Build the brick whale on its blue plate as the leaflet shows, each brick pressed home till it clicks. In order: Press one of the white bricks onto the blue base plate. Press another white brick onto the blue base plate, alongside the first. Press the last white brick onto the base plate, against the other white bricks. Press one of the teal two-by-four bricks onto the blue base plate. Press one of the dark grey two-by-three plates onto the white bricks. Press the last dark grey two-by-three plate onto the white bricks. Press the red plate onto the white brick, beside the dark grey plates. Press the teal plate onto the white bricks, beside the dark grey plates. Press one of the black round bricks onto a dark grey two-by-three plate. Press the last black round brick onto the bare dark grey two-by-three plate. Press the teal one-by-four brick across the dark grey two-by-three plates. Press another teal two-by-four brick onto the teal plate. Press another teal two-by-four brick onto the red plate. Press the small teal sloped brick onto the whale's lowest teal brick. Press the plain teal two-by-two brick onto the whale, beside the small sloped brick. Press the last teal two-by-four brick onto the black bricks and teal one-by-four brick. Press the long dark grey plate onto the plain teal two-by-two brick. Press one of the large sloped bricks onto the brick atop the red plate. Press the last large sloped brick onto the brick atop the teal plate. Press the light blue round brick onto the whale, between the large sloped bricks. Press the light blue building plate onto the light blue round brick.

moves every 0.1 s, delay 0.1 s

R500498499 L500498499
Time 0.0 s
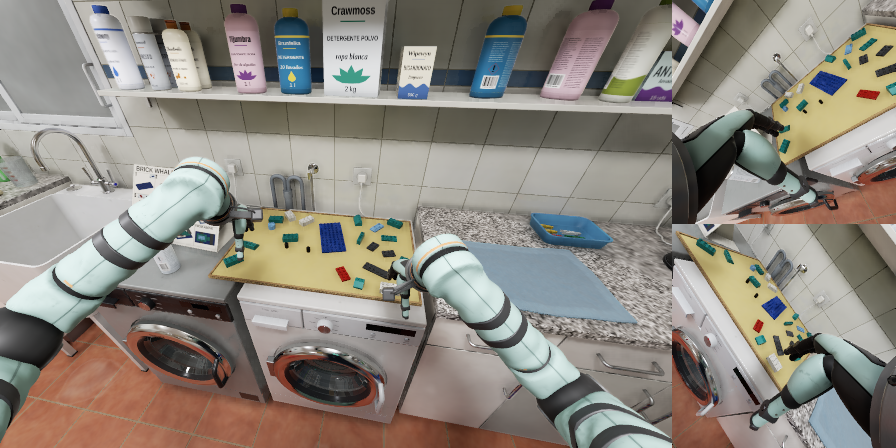C535 R530609334500600500491500600081t513490603i518589604m503590605e586609284 L447588353500600500509500400080t513510603i518411604m503410605e397576287 E495533

R500501499e508494504 L500502499e497498500
R500509499e522487509 L500509499e492496500
R500518499e528485512 L500517499e489499501
R500523500e527487513 L500523500e490503502
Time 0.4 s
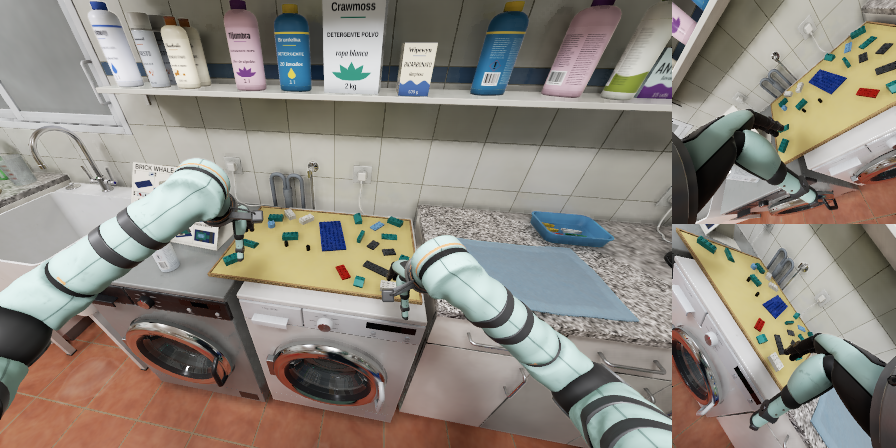C535 R530610334500600500491500600081t513490603i518589604m503590605e590604285 L447589353500600500509500400080t513510603i518411604m503410605e395572287 E495533

R500524500e523489512 L500525500e491506502
R501521499e518491511 L500521499e492507502
R500517498e514491511 L500517498e493505503
R500512498e511489512 L500511497e494502503
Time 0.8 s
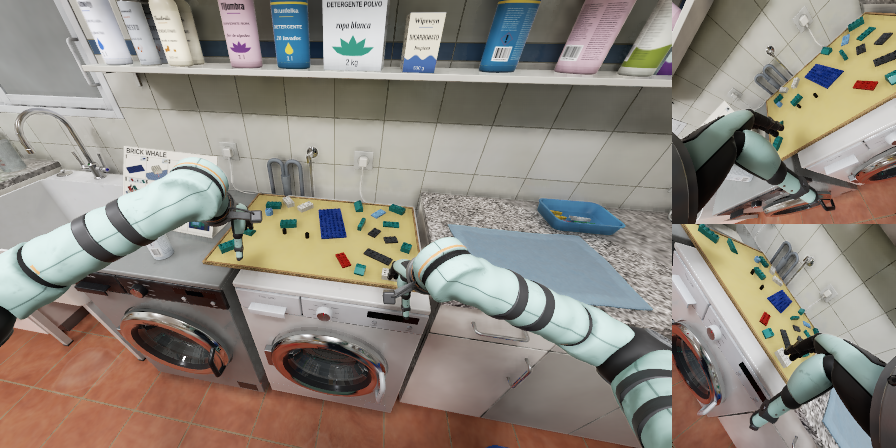C537 R531610330500600500491500600081t513490603i518589604m503590605e601589286 L448590349500600500509500400080t513510603i518411604m503410605e391564283 E495533

Re509484511 Le495496502
R500498498 L500498498
hold
hold
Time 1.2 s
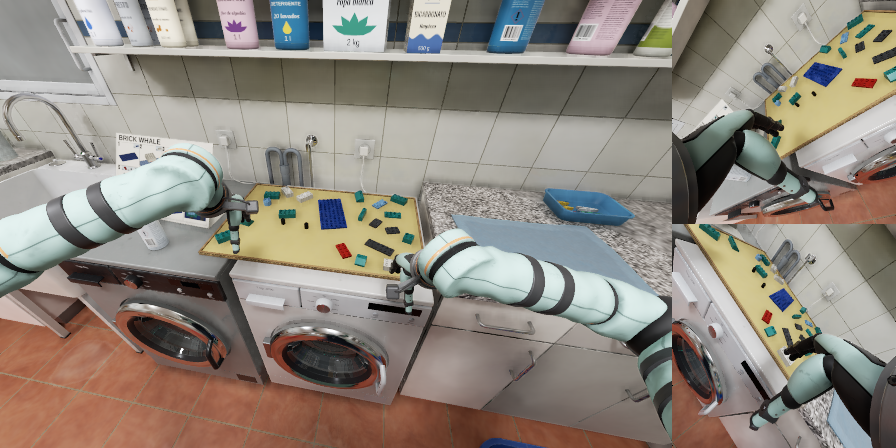C538 R531607327500600500491500600081t513490603i518589604m503590605e605577287 L448586347500600500509500400080t513510603i518411604m503410605e389558282 E495533

hold
hold
B502500504
B505499511
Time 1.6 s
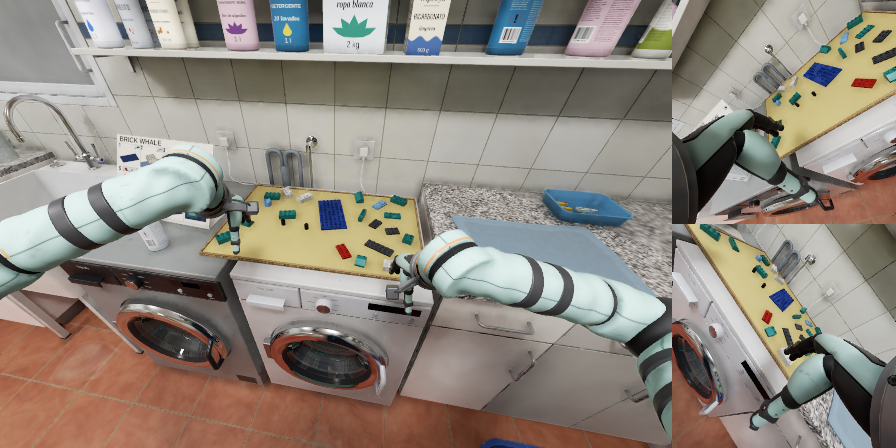C538 R531607328500600500490500600081t513490603i518589604m503590605e605578287 L448586347500600500509500400080t513510603i518411604m503410605e389558282 E495533

B510498520
B515497530
B519497539
B522497546
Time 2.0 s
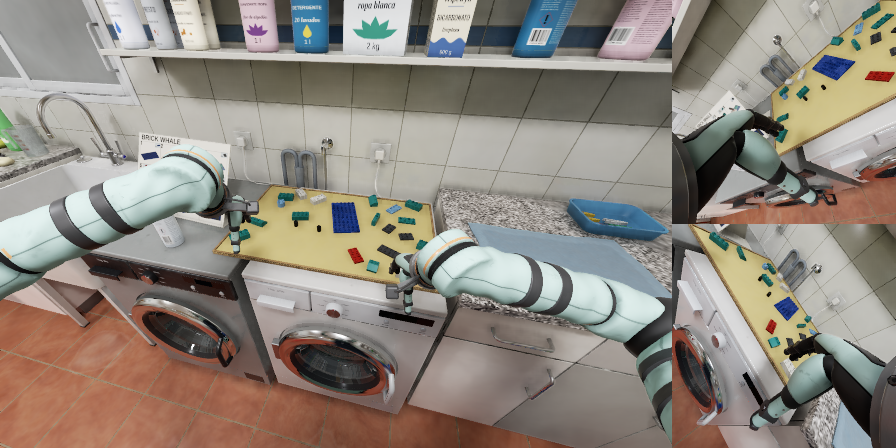C538 R531607328500600500490500600081t513490603i518589604m503590605e606578286 L448586348500600500509500400080t513510603i518411604m503410605e390558284 E495533

B526496554
B529496561
B532496567
B535495571
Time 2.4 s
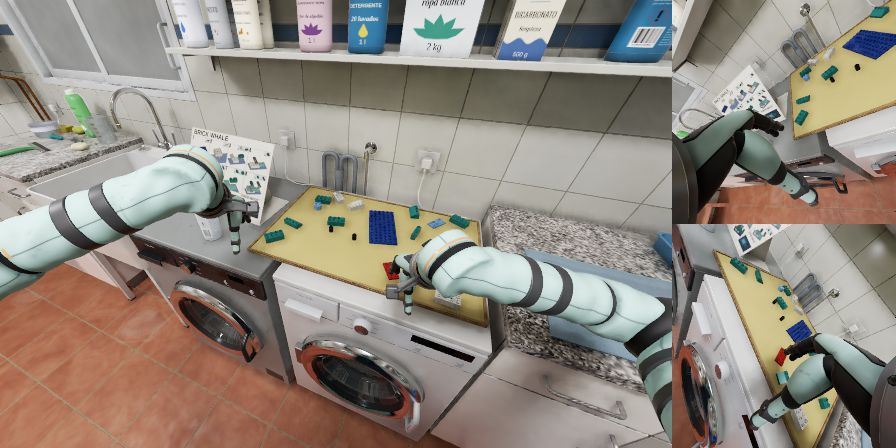C538 R531607328500600500490500600081t513490603i518589604m503590605e606578283 L448586347500600500509500400080t513510603i518411604m503410605e391558283 E495533

B537495575
B538495578
B539495580
B539495580
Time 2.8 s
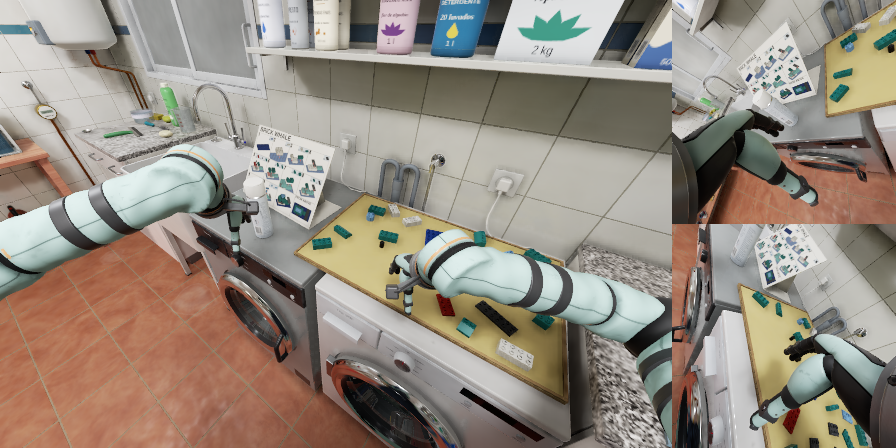C538 R531607328500600500490500600081t513490603i518589604m503590605e606578282 L448587347500600500509500400080t513510603i518411604m503410605e391558283 E495533

B538496579
B538496578
B537495576
B534495571
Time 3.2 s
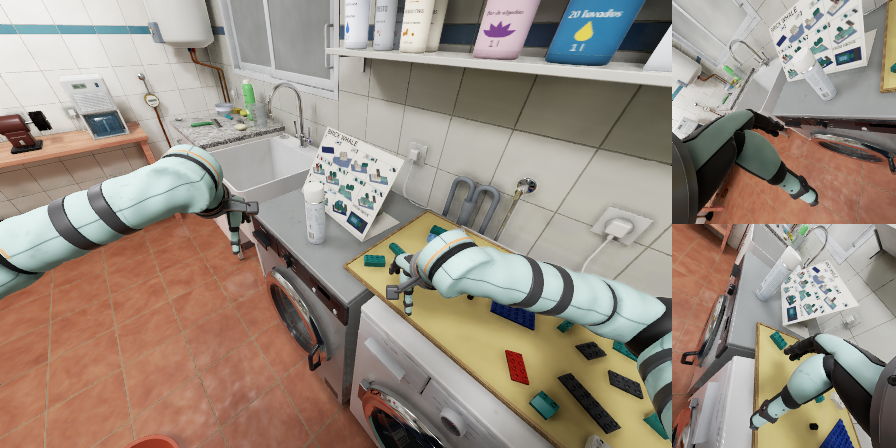C538 R531607328500600500491500600081t513490603i518589604m503590605e606578282 L448586347500600500509500400080t513510603i518411604m503410605e391558283 E495533

B532496566
B529496561
B526496554
B522497546
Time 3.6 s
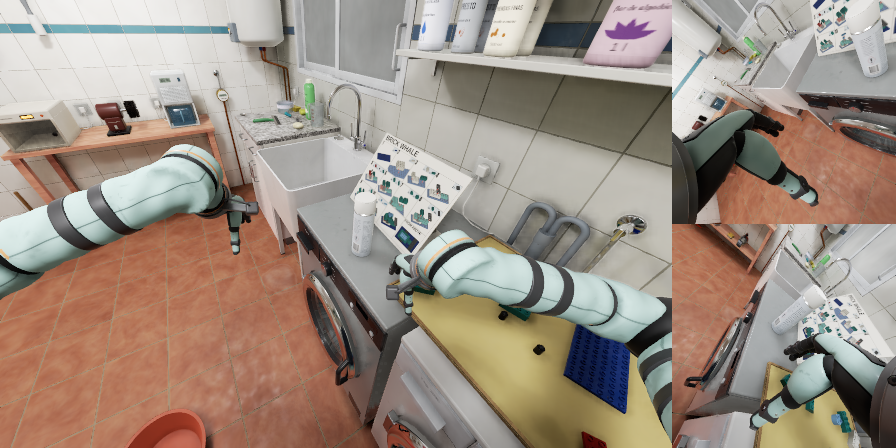C538 R531607327500600500491500600081t513490603i518589604m503590605e606578283 L448587347500600500509500400080t513510603i518411604m503410605e390558282 E495533

B519497538
B514497530
B510498521
B506499511
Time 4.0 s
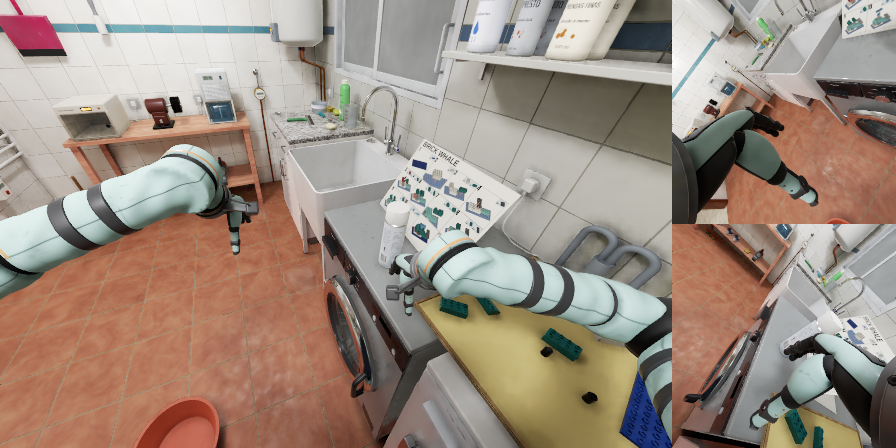C538 R531607327500600500491500600081t513490603i518589604m503590605e606578285 L448587346500600500509500400080t513510603i518411604m503410605e390558281 E495533

hold
hold
hold
hold
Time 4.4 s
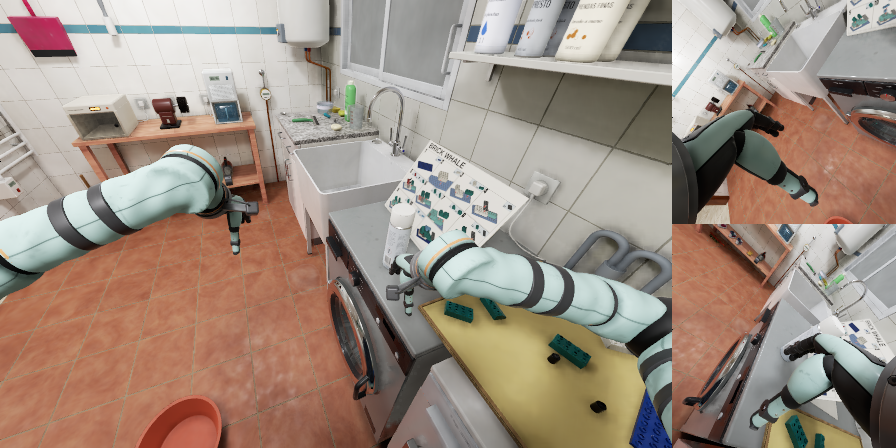C538 R531607327500600500490500600081t513490603i518589604m503590605e605578287 L448586347500600500509500400080t513510603i518411604m503410605e389558282 E495533

hold
E499500
E486501
E459502
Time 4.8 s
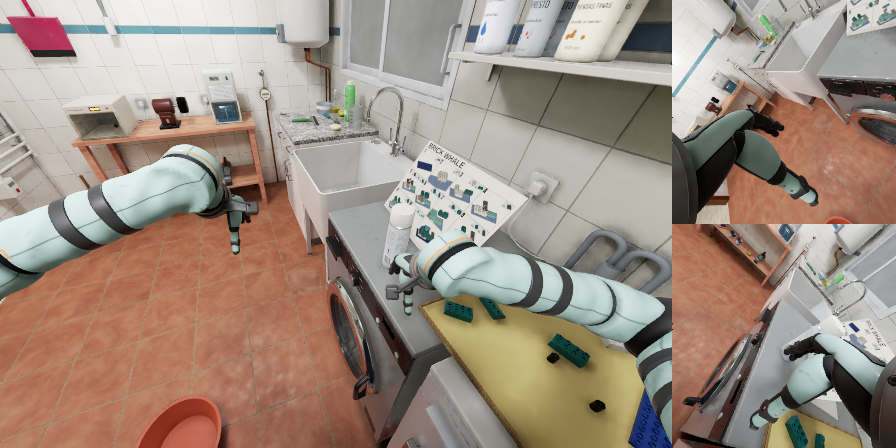C538 R530607328500600500490500600081t513490603i518589604m503590605e605578288 L447587347500600500510500400080t513510603i518411604m503410605e389558281 E494533

E425503
E394505
E371506
E361506
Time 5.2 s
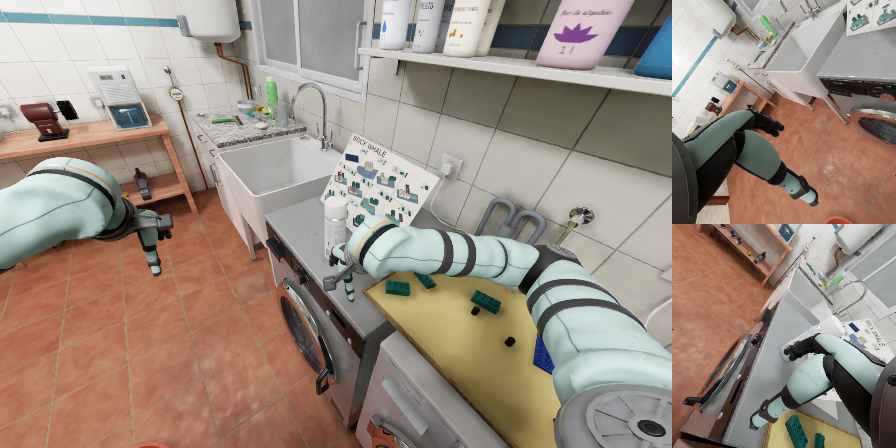C538 R495607333500600500458500591081t513490603i518589604m503590605e578578320 L411586324500600500542500409080t513510603i518411604m503410605e377558244 E475534

E363506
E379505
E407504
E442503
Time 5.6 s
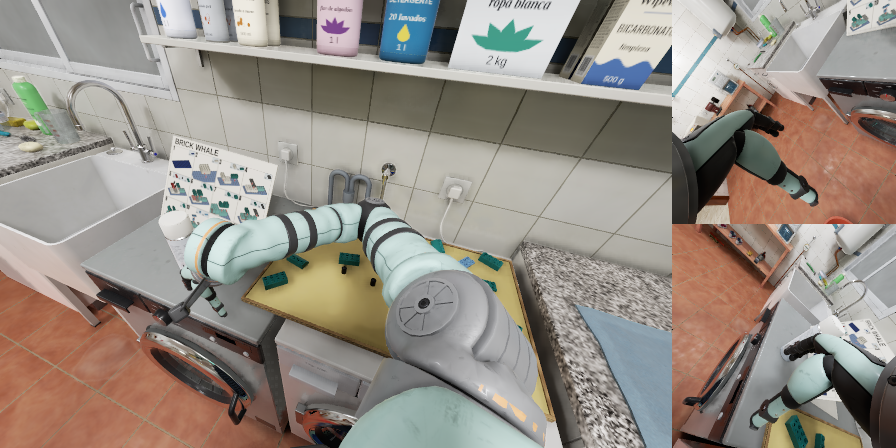C538 R437607315500600500416500554081t513490603i518589604m503590605e514578349 L371587262500600500584500446080t513510603i518411604m503410605e386558175 E442536

hold
hold
hold
hold
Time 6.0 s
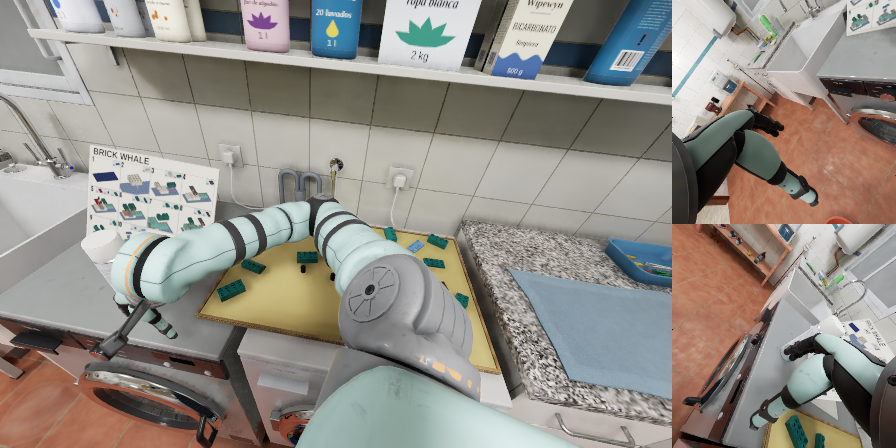C538 R424607305500600500409500541081t513490603i518589604m503590605e496578350 L367587243500600500591500459080t513510603i518411604m503410605e394558160 E434536

hold
hold
hold
hold
Ri501500500
Ri502500500m501500500
Rm502500500
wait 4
R511499508t500502501i500495501m500498500
R522500519500499500500t500504501m500495500
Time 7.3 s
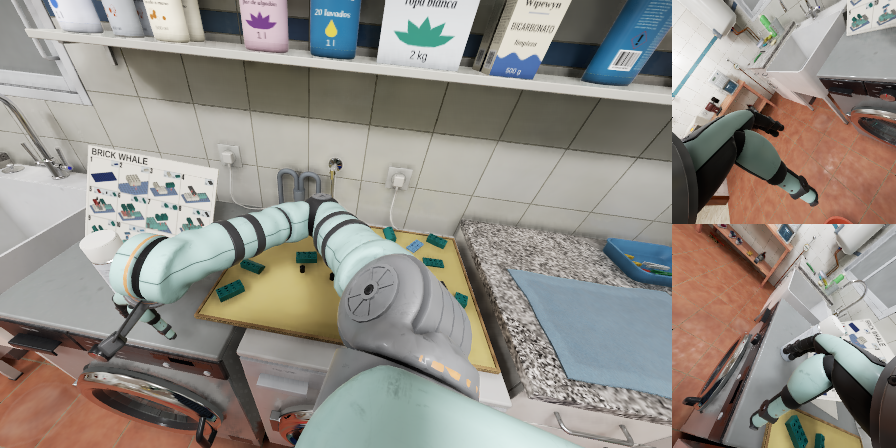C538 R425607306500600500409500541081t513490603i520589604m505590605e496578350 L367587243500600500591500459080t513510603i518411604m503410605e394558160 E434536

R534501530500498500500t500505501
R543502537500498500500i500498500m500499500
R547503540500498500500t500510502i500495501m500497500
R546503537t500501500i501500500m500499500
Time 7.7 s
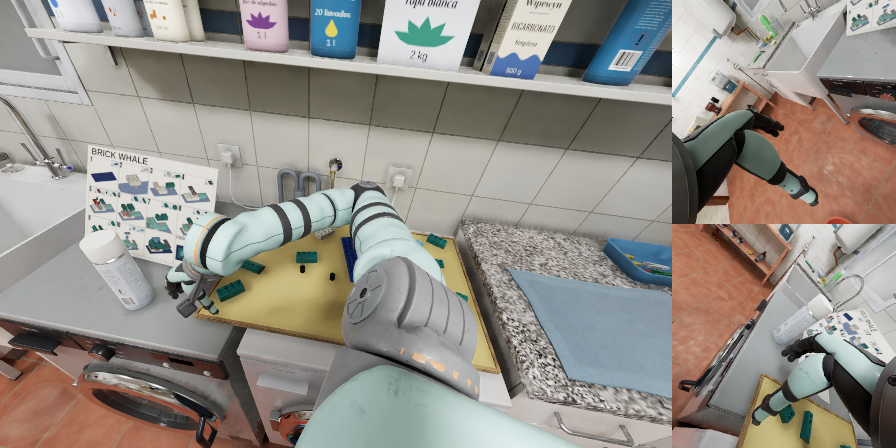C538 R440608320500600500408500539077t513494604i520583605m505586605e518572355 L367587243500600500591500459080t513510603i518411604m503410605e394558160 E434536

R537502527500499500500t500505501i500497500m500495500e553453492
R528501517500499500500t500497499i500502499m500499500e535454489
R523501514e517435485
R522502512500499500500i500503500e492408475
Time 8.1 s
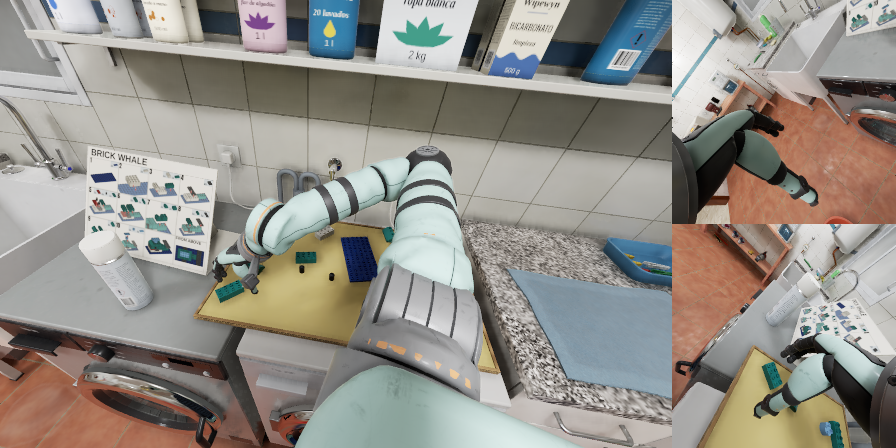C538 R455610331499600500407499537071t513498605i520581605m505582605e542551352 L366587243500600500591500459080t513510603i518411604m503410605e394558160 E434536

R527503513500498499500m500501500
R541503519500498499500
R553503523500498500500
R559504520500498500500
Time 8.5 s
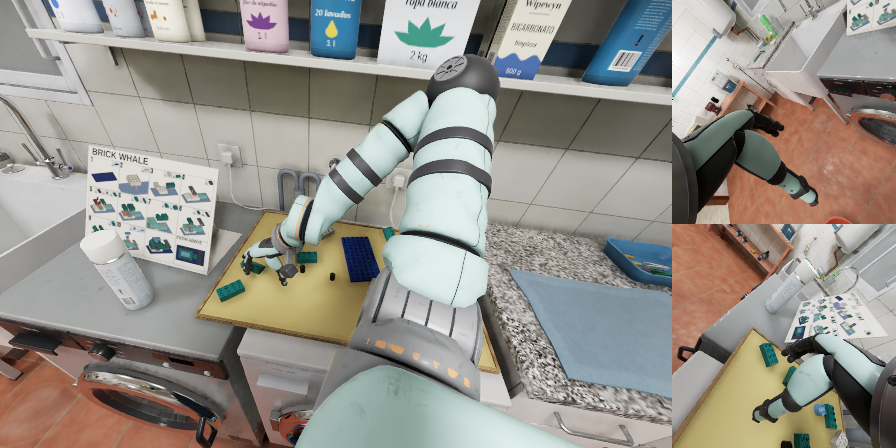C538 R469612339500600500406499534076t513495604i520584605m505583605e541516340 L366587243500600500591500459080t513510603i518411604m503410605e395558160 E434536

R562506516500497499500
R562507513500497499500
R561507509500498499500
R560508502500498499500
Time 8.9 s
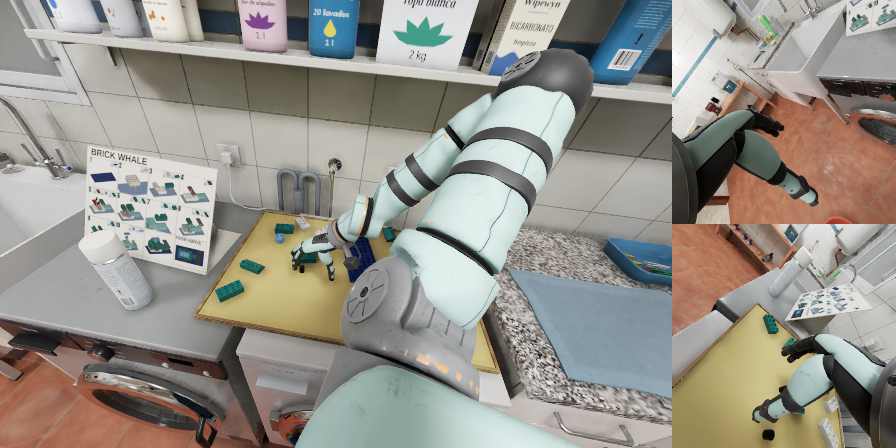C538 R495615346499600500405499530076t513495604i520584605m505583605e558513327 L366587243500600500591500459080t513510603i518411604m503410605e394558160 E434536

R554508497500497499500e529507470
R539506495500497499500e507496485
R526503497e491487499
R520502499e487487503
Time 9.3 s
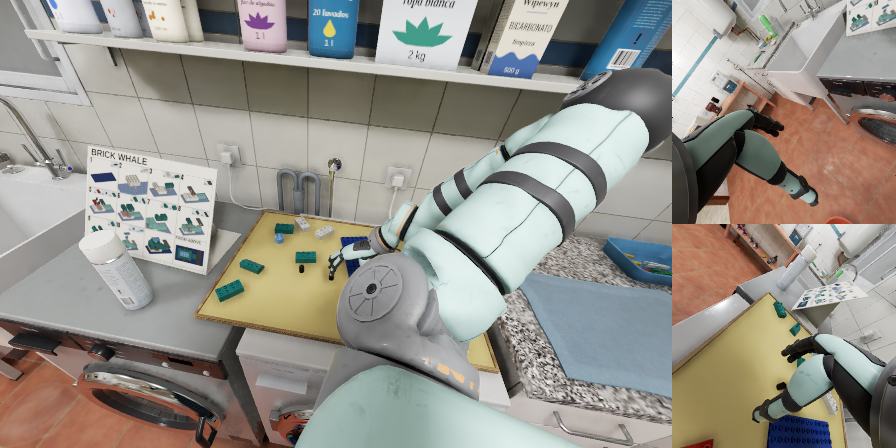C538 R515618346499600500404499527076t513495604i520584605m505583605e570515315 L366587243500600500591500459080t513510603i518411604m503410605e393558160 E434536

R520503498e490491502
R522502497501499500500e493494501
R532503492501498500500e494493500
R547507485500497499500e493494502
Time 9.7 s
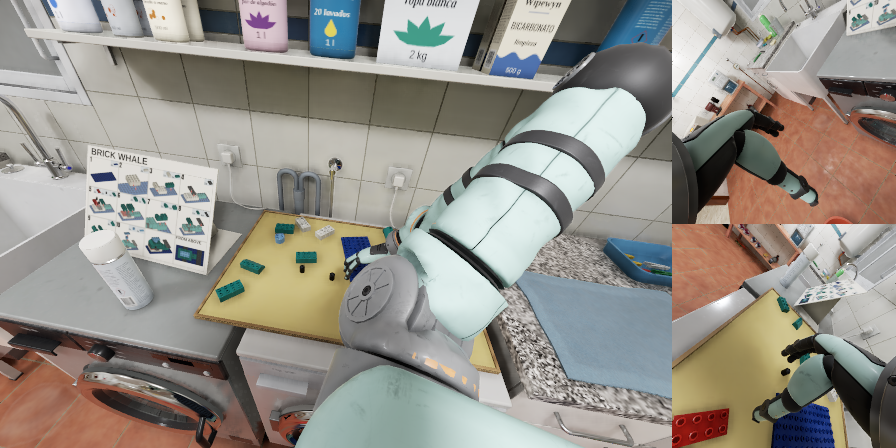C538 R525620345499600500404499526076t513495604i520584605m505583605e567511315 L366587243500600500591500459080t513510603i518411604m503410605e394558160 E434536

R555509480e491497508
R557509478500497500500e489502516
R555509476e489509523
R553510472499497499500e489517530
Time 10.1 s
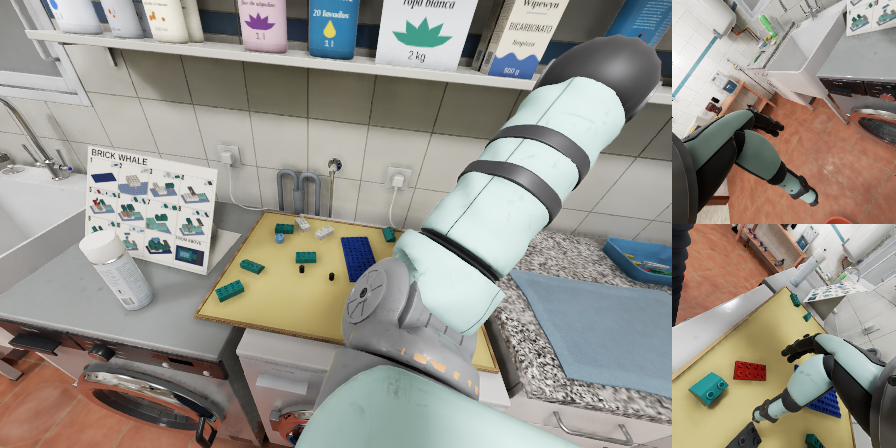C538 R548624337499600500403499523076t513495604i520584605m505583605e563510318 L366587243500600500591500459080t513510603i518411604m503410605e394558160 E434536

R551509470499497499500e482529544
R547508472e476548556
R538508477500498499500e482554547
R527509483
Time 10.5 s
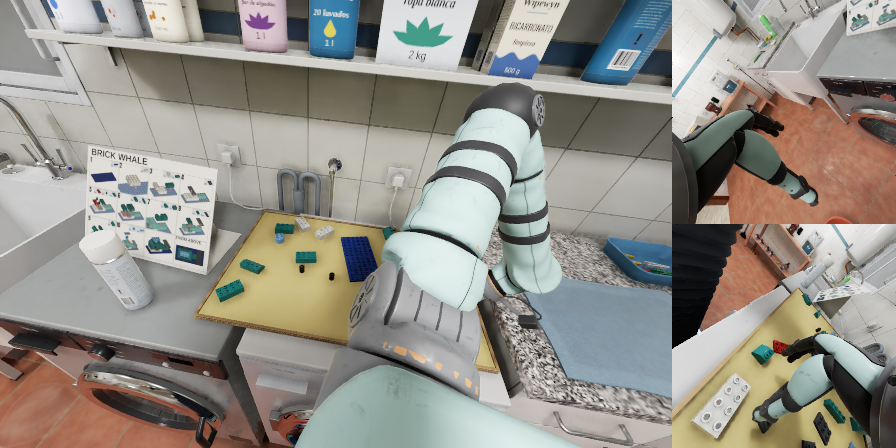C538 R569628325499600500402499520076t513495604i520584605m505583605e556523336 L366587243500600500591500459080t513510603i518411604m503410605e394558160 E434536

R515506489
R506501494
hold
R500499498
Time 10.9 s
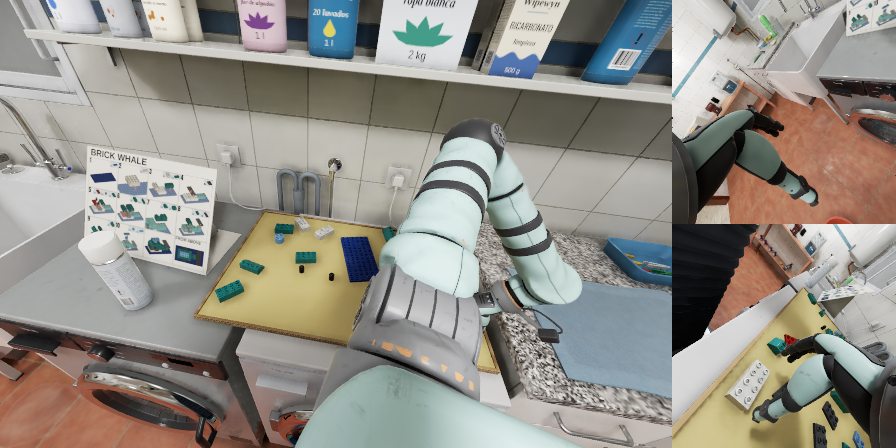C538 R575630321500600500402500519076t513495604i520584605m505583605e554536344 L366587243500600500591500459080t513510603i518411604m503410605e393558160 E434536

hold
hold
hold
hold
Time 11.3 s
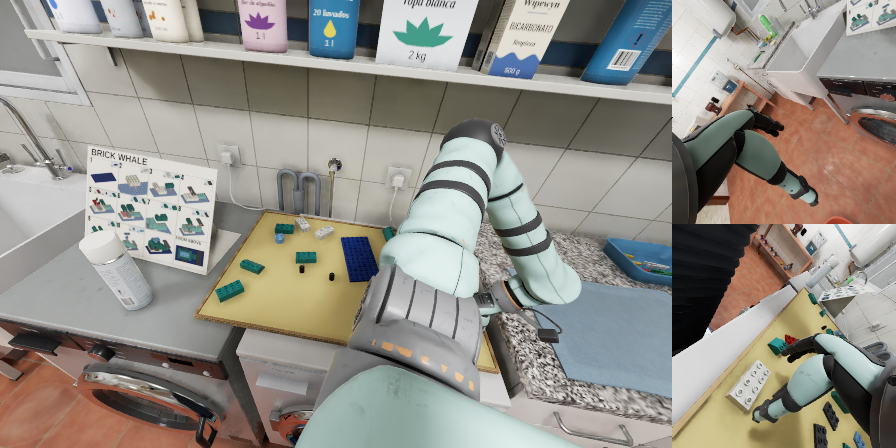C538 R575630322500600500402500519076t513495604i520584605m505583605e554536344 L366587243500600500591500459080t513510603i518411604m503410605e394558160 E434536

R500497498
hold
hold
hold
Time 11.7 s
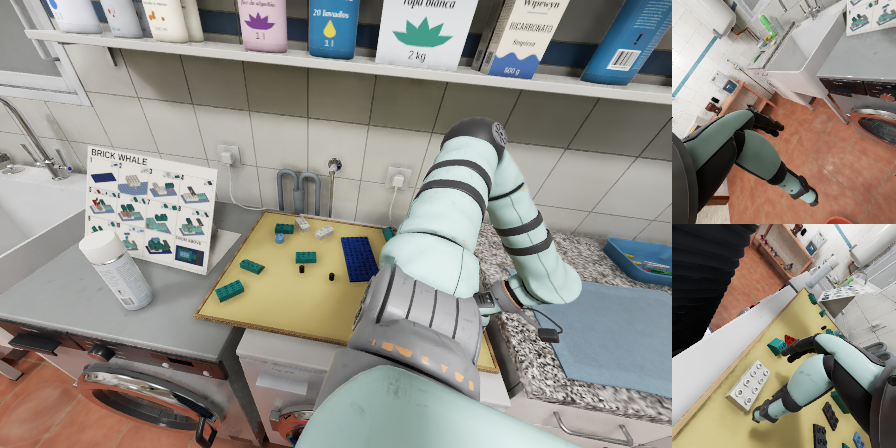C538 R575630322500600500402500519076t513495604i520584605m505583605e554535344 L366587243500600500591500459080t513510603i518411604m503410605e394558160 E434536

R502509494500501500500
R502520489e504531507
R502524490500501500500e505531505
R502522494e504525503
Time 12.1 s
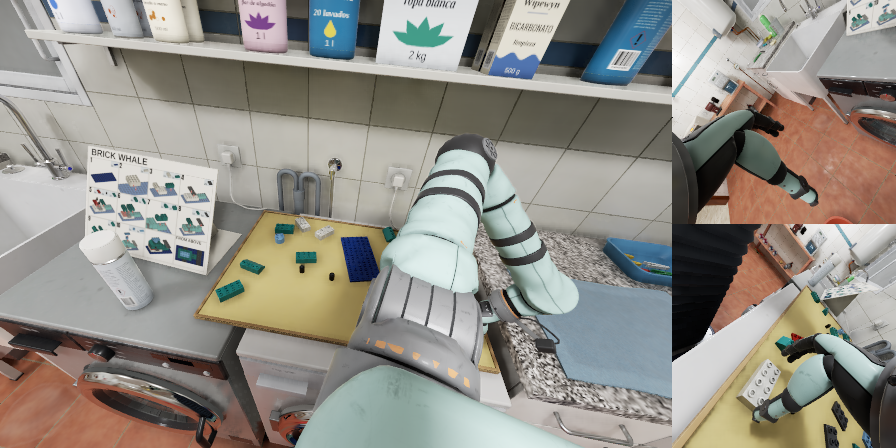C538 R575636319500600500402500520076t513495604i520584605m505583605e554542346 L366587243500600500591500459080t513510603i518411604m503410605e394558160 E434536

R501513497e503514501
hold
hold
R500499499
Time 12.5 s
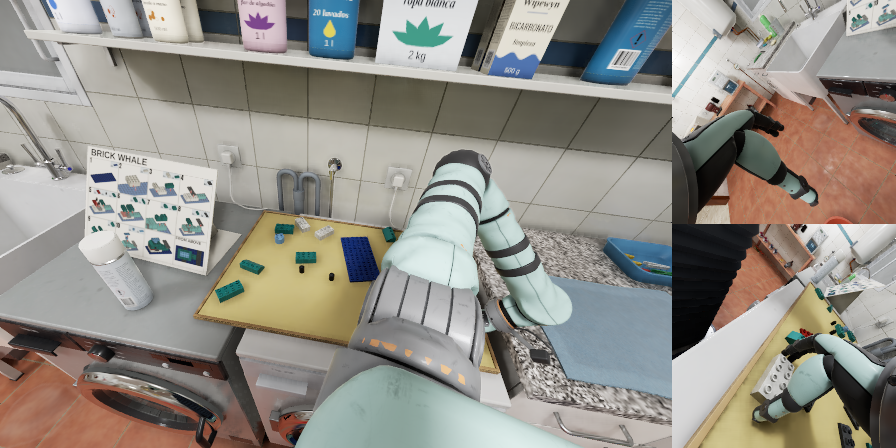C538 R575641318500600500402500521076t513495604i520584605m505583605e556549346 L366587243500600500591500459080t513510603i518411604m503410605e393558160 E434536

Rt500504500i500498500m500497500
Rt500506500i500495500m500495500
R500500499t500506500m500495500
Rt500506500i500496500m500495500
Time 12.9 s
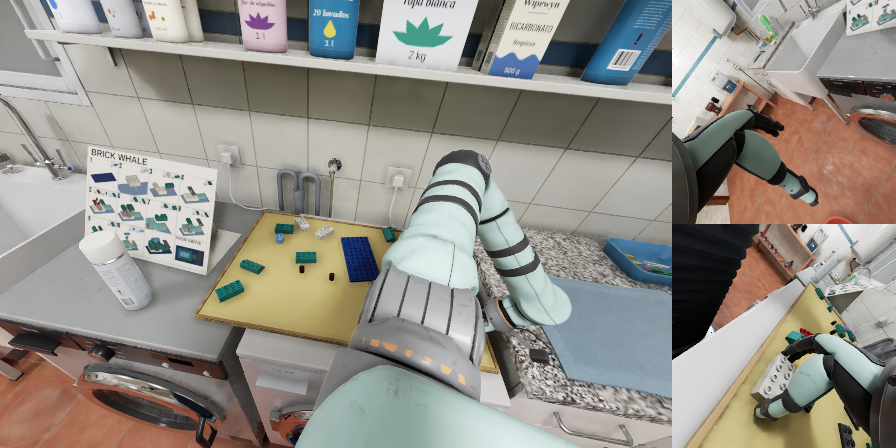C538 R575641318500600500402500521068t513499604i520580606m505580605e556549346 L366587243500600500591500459080t513510603i518411604m503410605e394558160 E434536

R501499499t500506500i500496500m500495500
Rt500506500i500496500m500495500
Rt500501500i500496500m501500500
Rt500505500i500499500m500498500
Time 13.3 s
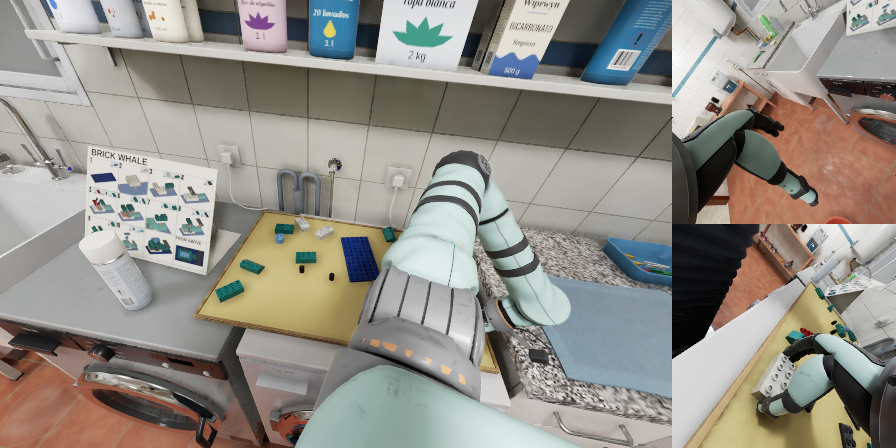C538 R575642318500600500402500521061t513503604i520577605m505576605e556549346 L366587243500600500591500459080t513510603i518411604m503410605e394558160 E434536

R500496499t500511500i500498500m500496499
R497486503500502500500t500517500i500495501m500493500
R493476509500506500500
R481477525500513500500i499492500m500491499
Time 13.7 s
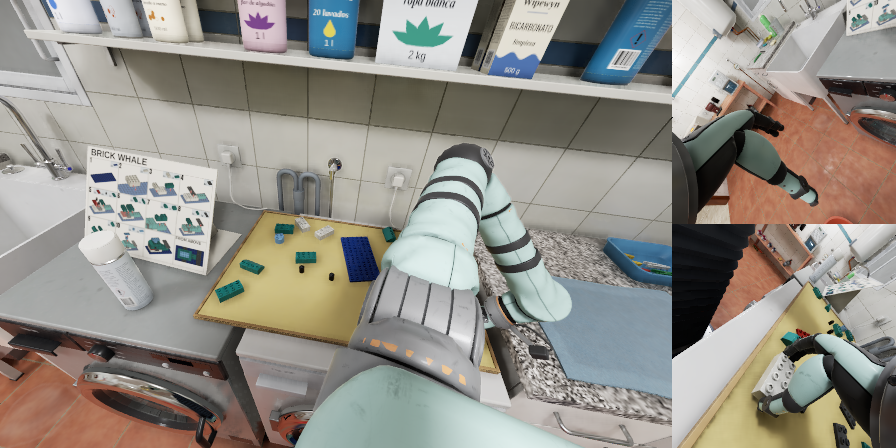C538 R574638320500600500403500523059t513505604i520577606m506577605e555546346 L366587243500600500591500459080t513510603i518411604m503410605e393558160 E434536

R468484542500521500500t501514499e486454491
R463490550501525501500e485461491
R462495552501525501500
R462498553501526501500
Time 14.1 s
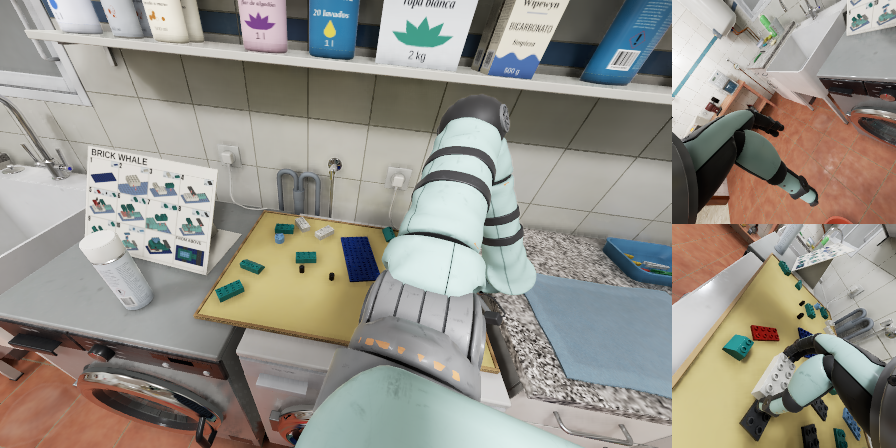C538 R561632338500600500415500552059t513505605i520576605m506576605e550528343 L366587243500600500591500459080t513510603i518411604m503410605e394558160 E434536

R462498552500526501500
R462498552501526500500
R462498552501526500500
R462499552501526500500
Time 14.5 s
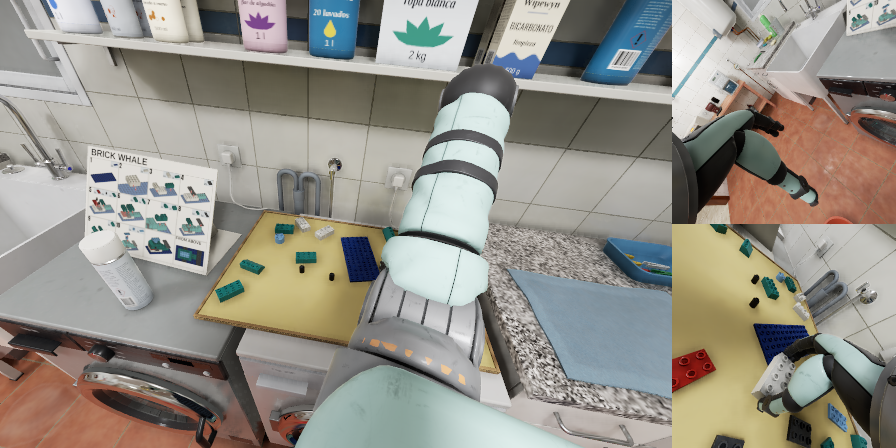C538 R544632362501600500441501581059t513505604i520576605m506576605e546518339 L366587243500600500591500459080t513510603i518411604m503410605e394558160 E434536

R462500552501526500500
R464503549501524500500
R468506544501521500500
R478506531501515501500e477513514
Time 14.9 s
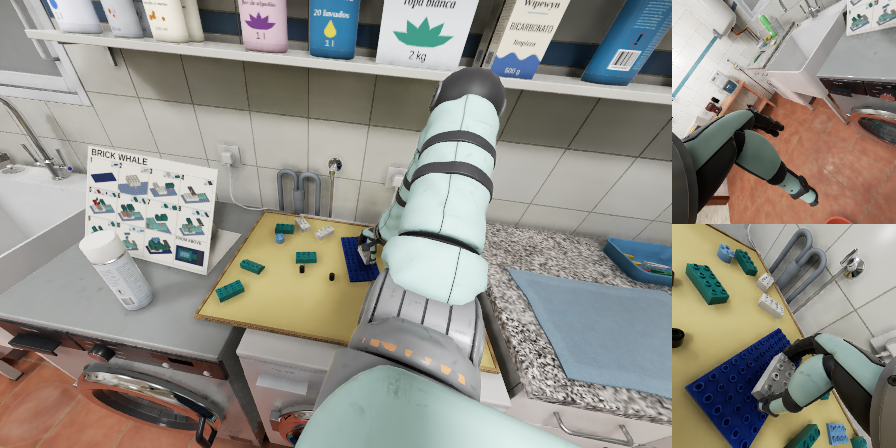C538 R528634384501600499474501597059t513505604i520576605m506576605e544519340 L366587243500600500591500459080t513510603i518411604m503410605e394558160 E434536

R488505518501510501500e466508512
R492506509501506500500e468507509
R495504503501503500500e481505505
hold
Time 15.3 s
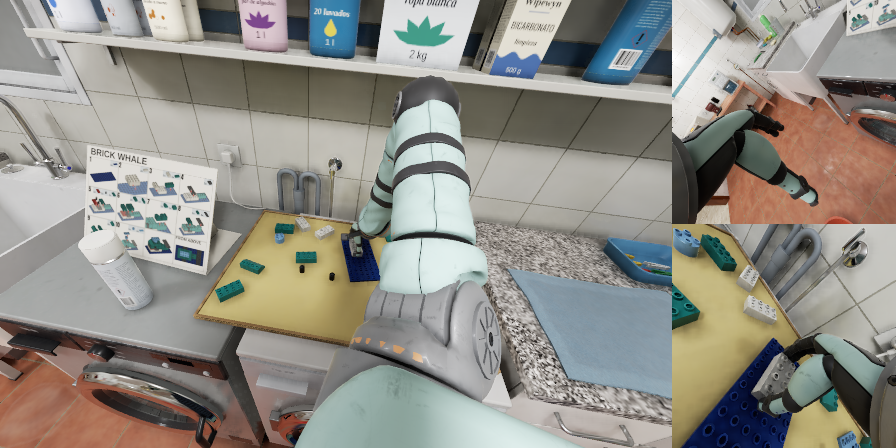C538 R522636392500600500487500599059t513505604i520576605m506576605e532523345 L366587243500600500591500459080t513510603i518411604m503410605e394558160 E434536

R501498499
hold
hold
hold
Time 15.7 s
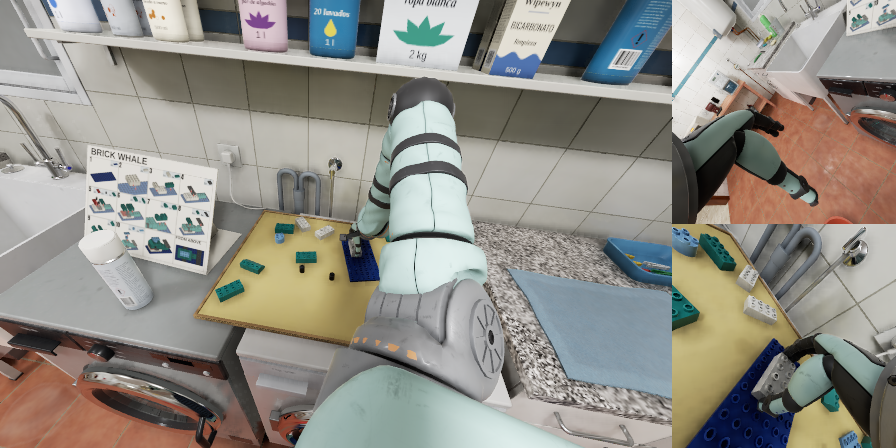C538 R522637392500600500488500599059t513505604i520576605m506576605e531524346 L366586243500600500591500459080t513510603i518411604m503410605e394558160 E434536

R500501498500499500500
R500504497499499500500e499506503
R501505497e496505503
R501503498
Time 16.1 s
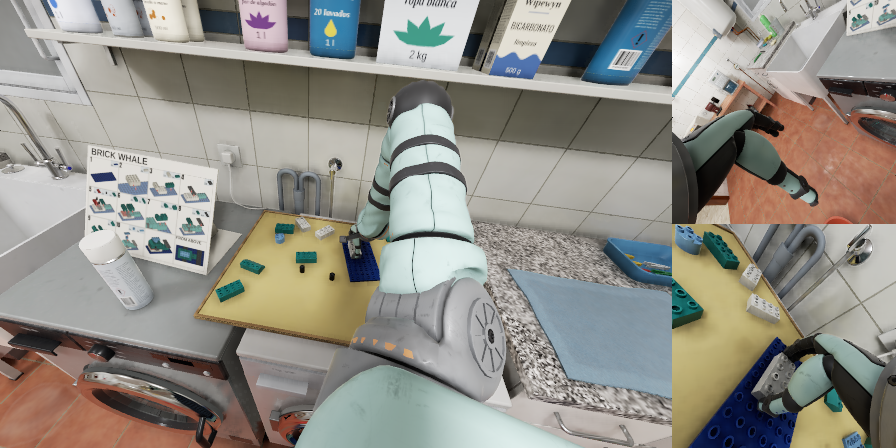C538 R522639391500600499487501599059t513505604i520576605m506576605e531525346 L366587243500600500591500459080t513510603i518411604m503410605e394558160 E434536

R502501499
R502500500
hold
hold
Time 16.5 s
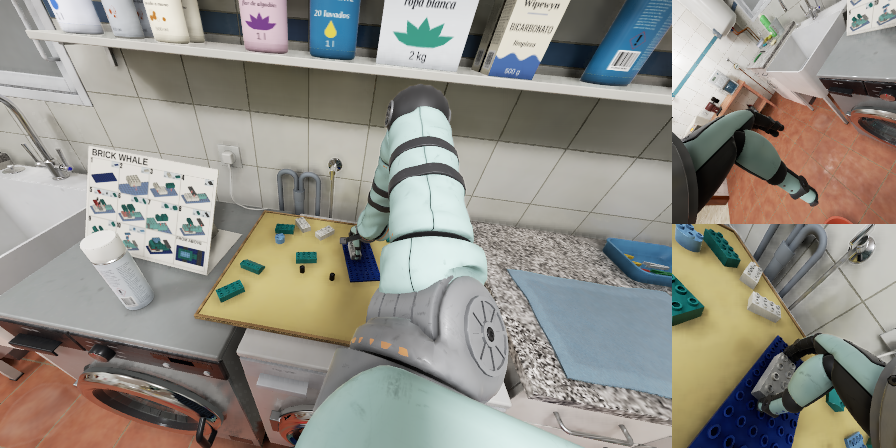C538 R522639392500600499487501599059t513504604i520576605m506576605e531526347 L366587243500600500591500459080t513510603i518411604m503410605e394558160 E434536

hold
R502499500t500508500i500497500m499496500
R502498500t500501500i500501500m500500501
Rt500499500m500501500
Rt500499500i500502500m500502500
Rt500498500i500502500m500502499
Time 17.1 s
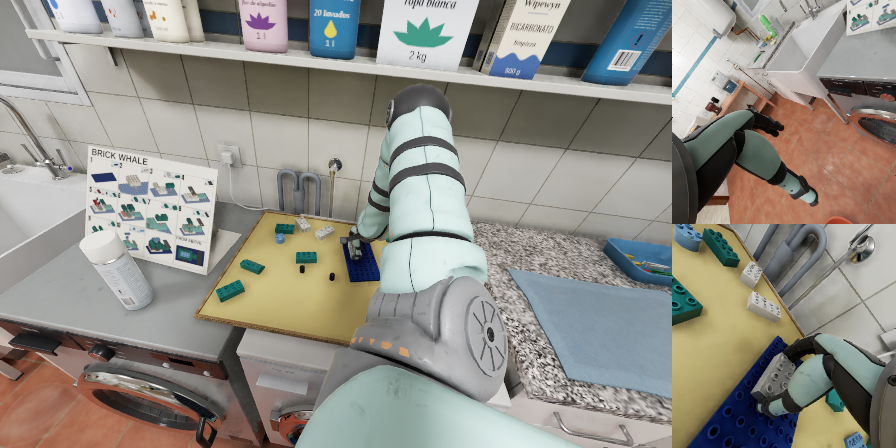C538 R522639392500600499487501599061t514502604i520577605m506577605e531526347 L366587243500600500591500459080t513510603i518411604m503410605e394558160 E434536

R500496499t500498500i500503500m500503500
R500486498t499494500i500504500m500504500e487490496
R501476494499500500500t499496500e483480491
R502481479497500499500e488480490
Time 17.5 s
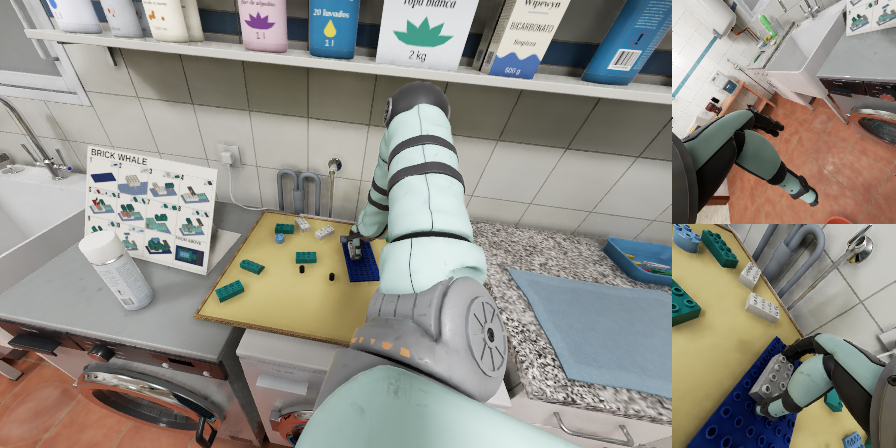C538 R522637392500600499487501599068t513499604i520580605m506580605e528524346 L366587243500600500591500459080t513510603i518411604m503410605e394558160 E434536

R504492467495500499500e493486492
R504500475496500500500
R503505489497500500500
R502510497
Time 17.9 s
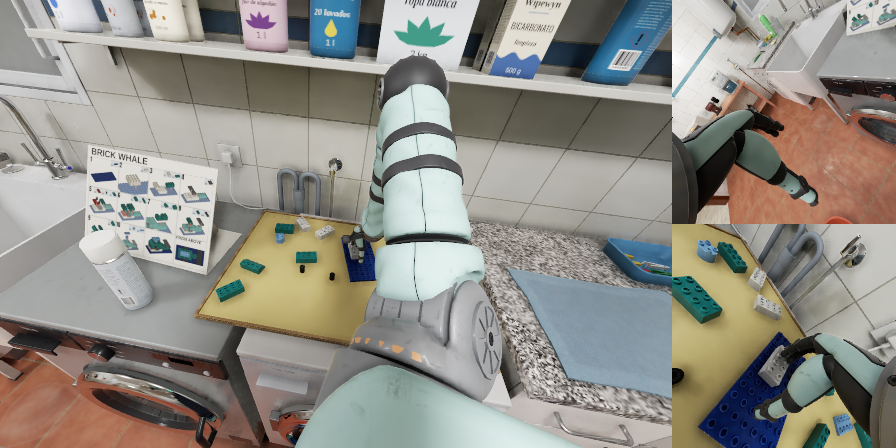C538 R523633382500600494487506599072t513497604i520582605m506581605e525518343 L366587243500600500591500459080t513510603i518411604m503410605e394558160 E434536

R501512499
R501512498
R501512498m500501501
R501512499
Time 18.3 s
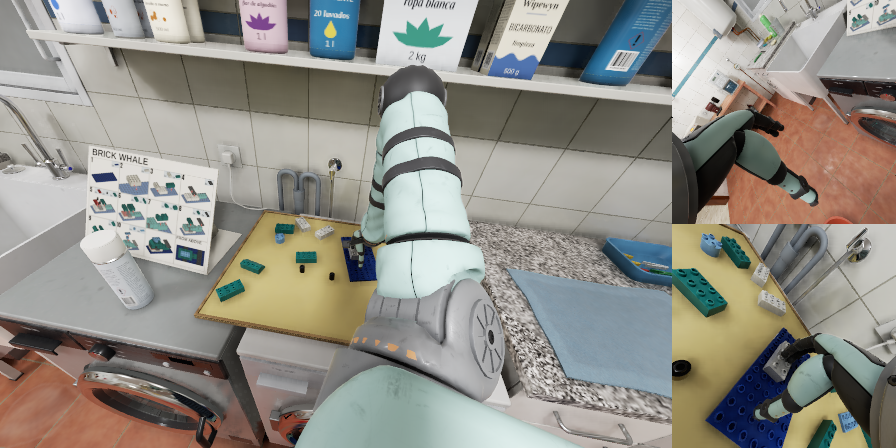C538 R523636382500600495487505599072t513497604i519582605m505582604e526521346 L366587243500600500591500459080t513510603i518411604m503410605e394558161 E434536

Ri501499501
R502511501m501499502
Rm501498502
R502510500i502499501m501499502
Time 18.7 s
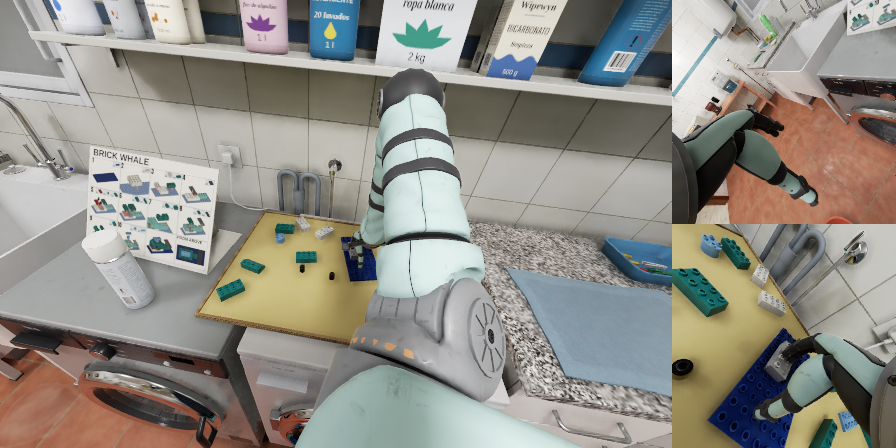C538 R523636383500600497487503599073t513497604i519582605m505582604e526522347 L366587243500600500591500459080t513510603i518411604m503410605e394559162 E434536

R501506501m501499502
R501501501
R501496501i502499500m501499502
R501492500
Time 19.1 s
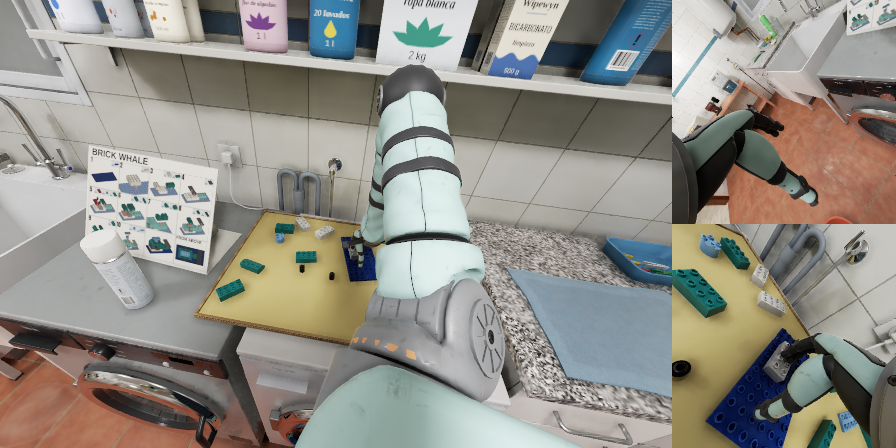C538 R523635382500600495487505599072t513497604i520581606m506581606e525520345 L366587243500600500591500459080t513510603i518411604m503410605e394558161 E434536

R501493499m500500501
R501495498m499500499
Ri499501500
hold
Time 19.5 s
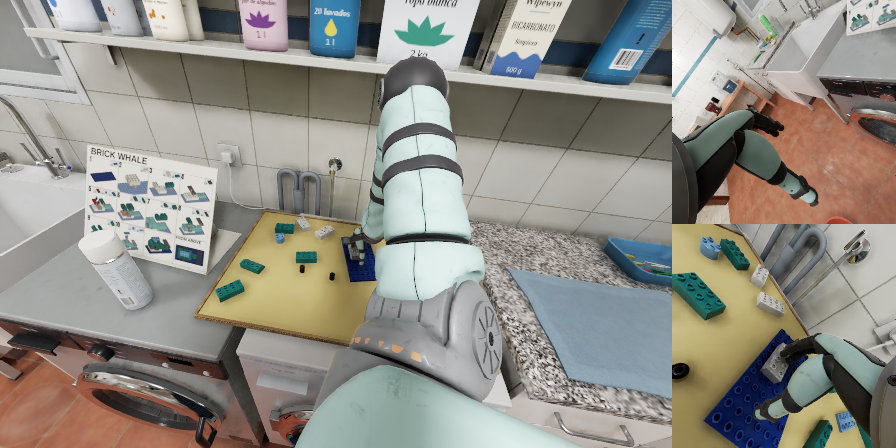C538 R523634381501600493487507599071t513497604i521581606m506581606e525518343 L366586243500600500591500459080t513510603i518411604m503410605e394558160 E434536

Rm500501499
hold
R500493499
R501482499
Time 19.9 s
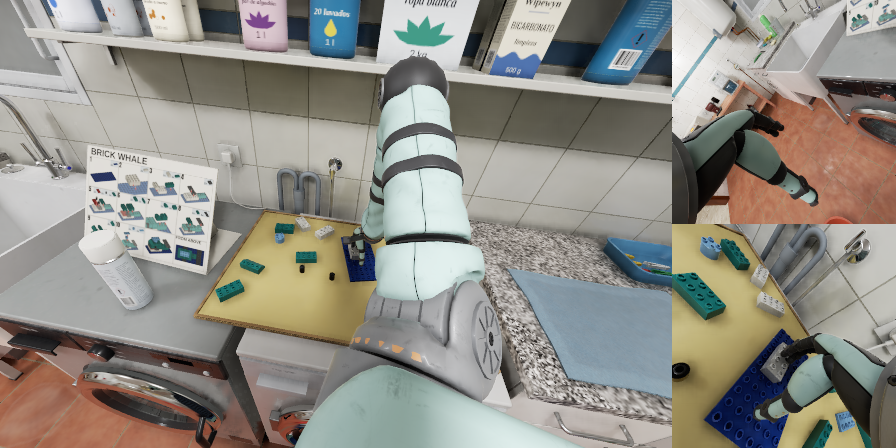C538 R523633381501600492487508599072t513497604i520582606m505582605e525518343 L366586243500600500591500459080t513510603i518411604m503410605e394558160 E434536

R501470499
R500460498
R501457498
R501460499e510473474
